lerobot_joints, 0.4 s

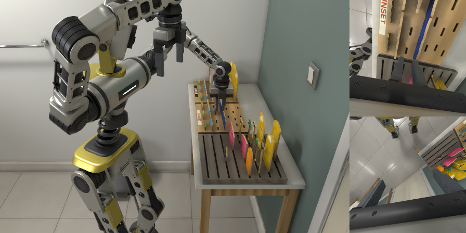R joints 155 11 -102 84 -28 100 -109, 279 1 558, 0 0 -100, 0 100 0, 110. L joints 38 105 -65 111 92 -62 -53, 275 496 141, 0 0 -100, 88 48 0, 19. Torso joints 460. Base. Camera 711 -759 927, -41 74 -54, 88 48 -1
{"right_j1.pos": 154.7, "right_j2.pos": 11.4, "right_j3.pos": -102.3, "right_j4.pos": 84.1, "right_j5.pos": -27.5, "right_j6.pos": 100.0, "right_j7.pos": -108.8, "right_grip.pos": 100, "left_j1.pos": 38.5, "left_j2.pos": 104.8, "left_j3.pos": -65.4, "left_j4.pos": 111.1, "left_j5.pos": 92.1, "left_j6.pos": -61.8, "left_j7.pos": -53.1, "left_grip.pos": 18, "t1.pos": 460.1, "forward.pos": 0.0, "left.pos": 0.0, "turn_left.pos": 0.0}

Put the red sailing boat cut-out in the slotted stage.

{"right_j1.pos": 154.7, "right_j2.pos": 11.4, "right_j3.pos": -102.3, "right_j4.pos": 84.1, "right_j5.pos": -27.5, "right_j6.pos": 100.0, "right_j7.pos": -108.8, "right_grip.pos": 100, "left_j1.pos": 39.5, "left_j2.pos": 88.8, "left_j3.pos": -56.8, "left_j4.pos": 116.8, "left_j5.pos": 81.2, "left_j6.pos": -75.0, "left_j7.pos": -32.8, "left_grip.pos": 18, "t1.pos": 460.1, "forward.pos": 0.0, "left.pos": 0.0, "turn_left.pos": 0.0}
